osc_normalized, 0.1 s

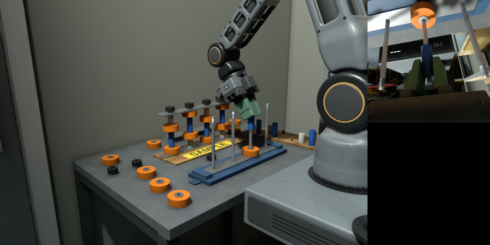R 334 -24 998, -54 0 -84, 0 -100 0, 17. Base. Camera -170 634 1182, 75 -62 -25, -64 -77 -3

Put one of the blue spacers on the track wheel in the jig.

[-0.001, 0.000, -0.089, 0.000, 0.000, 0.000, 0.99, 0.000, 0.000, 0.000]
